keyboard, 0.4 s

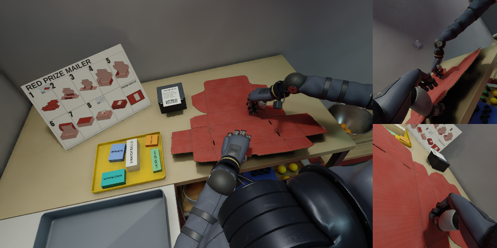R 194 722 669, -7 100 5, -84 -9 54, 0, tips 14 48 122, 22 51 125, 4 50 124, -12 51 122, -28 53 109. L 108 648 436, 21 84 49, -33 54 -78, 44, tips 16 -16 125, 21 -75 125, 4 -75 125, -13 -76 122, -28 -77 109. Base. Camera 739, -10 75 66, 99 13 0

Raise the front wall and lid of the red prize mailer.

L> a2 r53 w29 k2 j1 x5 thumb 0 -3 -1
